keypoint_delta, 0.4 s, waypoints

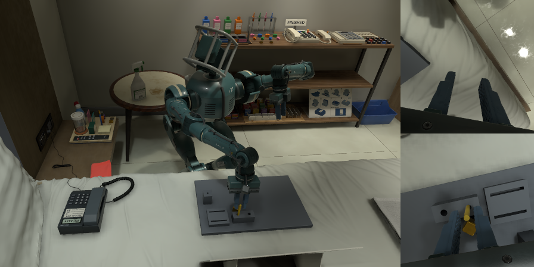R 184 865 744, -2 98 -18, -99 -4 -12, 20. L 413 740 1194, 19 97 -17, 68 -1 73, 34. Base. Camera 1547, 2 59 81, 100 -4 0

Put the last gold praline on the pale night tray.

R500505499501500498500500498 L500500500 B500500500
